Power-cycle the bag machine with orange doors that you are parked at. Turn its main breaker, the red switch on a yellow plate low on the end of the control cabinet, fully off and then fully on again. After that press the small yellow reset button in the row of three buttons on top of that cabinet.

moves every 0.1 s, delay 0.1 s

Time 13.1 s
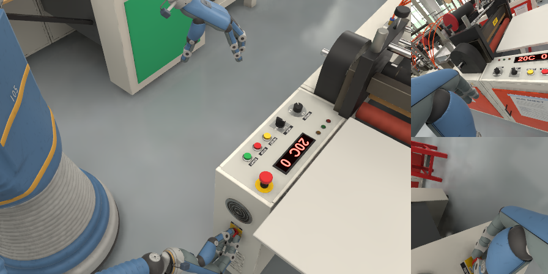C550 R522809396565499576539586467004t523560697i537587699m507593700r478585694e385724313 L504701512500600500400500492154t526517696i537333698m507332700r478331694e386564509

R502497501529498534500
R502497501529498534500
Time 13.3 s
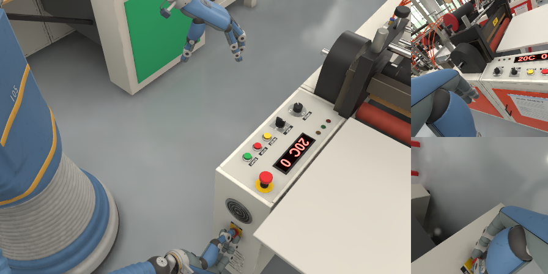C550 R522809396565499576522596482004t524560697i537587699m507593699r478585694e391717310 L504701512500600500400500492154t526517696i537333698m507332700r478331694e386564509

R502497501525499530500
R502496501519499523500
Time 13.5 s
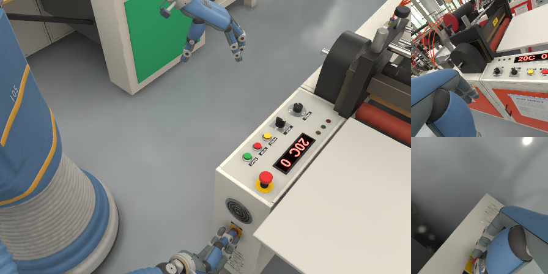C550 R522810396565499576503600499004t524560697i537588699m507592700r478585694e397710310 L504701512500600500400500492154t526517696i537333698m507332700r478331694e386564509

R502495501512499514500
R502495501
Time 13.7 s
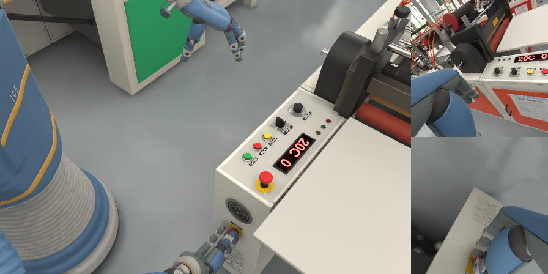C550 R522810396565499576489599510004t525561697i537588699m507592700r478585694e402706312 L504701512500600500400500492154t526517696i537333698m507332700r478331694e386564509

hold
Rt508521493m500491497
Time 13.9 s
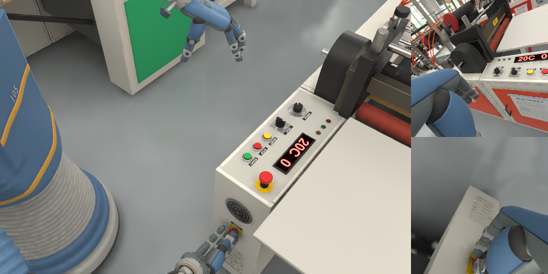C550 R522810396564499577486598512004t524561697i537588699m507593700r478585694e403706313 L504701512500600500400500492154t526517696i537333698m507332700r478331694e386564509

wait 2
Lt508496502i500496498m500499500
Lt554463502i502480491m500487498r500495499
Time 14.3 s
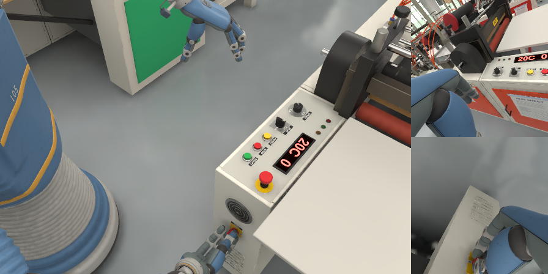C550 R522810396564500577486598512004t524561697i537588699m507593700r478585694e403705313 L504700512500600500400500492154t526517696i537333698m507332700r478331694e386564509

Lt590415482i506457475m500465492r498479493
Lt583375450i509444462m500442477r495460481
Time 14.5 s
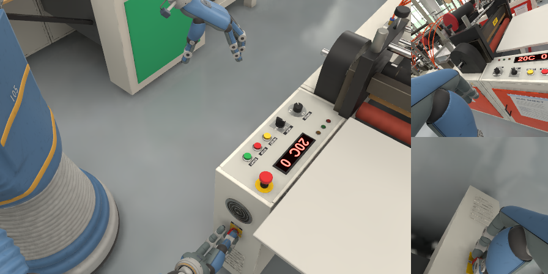C550 R522810396564500577486598512004t524561697i537588699m507593700r478585694e403705313 L504701512500600500400500492153t544508699i537330698m507329699r478330693e386564509

Lt523365427i508456464m501448474r493451469
Lt477402441i504477478m501464474r495469478
